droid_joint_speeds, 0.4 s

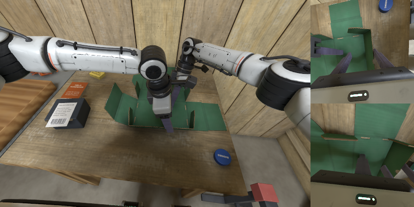R joints 85 6 -98 40 -67 87 -57, 540 -47 17, -28 22 -93, -96 -1 29, 0. L joints 94 18 -98 102 89 -68 -5, 424 -34 68, 8 -23 -97, -100 -2 -8, 86. Torso joints 314. Base. Camera 145 5 479, 65 4 -76, 6 -100 0

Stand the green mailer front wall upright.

[0.00, 0.00, 0.00, 0.00, 0.00, 0.00, 0.00, 1.00, -0.16, 0.12, 0.04, 0.01, 0.11, 0.11, -0.19, 0.88, 0.000, 0.000, 0.000, 0.000]
